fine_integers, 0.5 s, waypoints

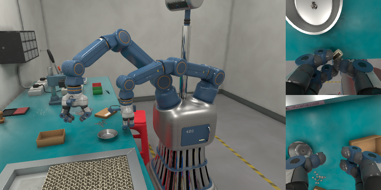R 269 -650 121, 11 -5 -99, -26 -97 2, 27, tips 0 -26 108, 15 24 110, -15 24 109. L 229 -419 35, 0 0 -100, -100 -2 0, 0, tips 0 12 107, 18 -9 111, -16 -1 107. Camera 1087 -560 486, -92 24 -32, 25 97 -1
26930,-64983,12105,30733,-4042,1834,2661,0,-2550,10773,1549,2360,10953,-1542,2381,10948,22901,-41948,3513,-22471,21924,21,0,0,1189,10722,1841,-881,11138,-1554,-88,10673

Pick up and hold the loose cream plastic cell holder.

26930,-64986,12099,30734,-4042,1833,2662,0,-2581,10835,1547,2373,10977,-1538,2393,10943,23603,-42057,4992,-23489,21809,-749,0,100,75,9949,1240,383,10218,-1564,328,10370
